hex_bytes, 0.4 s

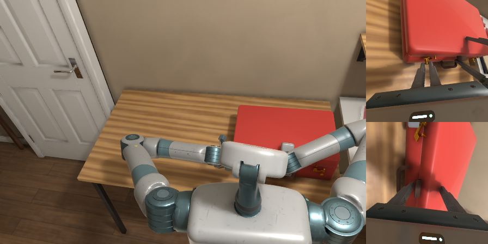R 324 1157 857, 16 73 67, 17 -68 71, 90. L 149 1183 845, 53 77 36, 85 -50 -18, 13. Base. Camera 2050, -8 72 69, 99 11 0

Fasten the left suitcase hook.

8008008008008008004F280B8537ED95F80E8AFEB6800800800
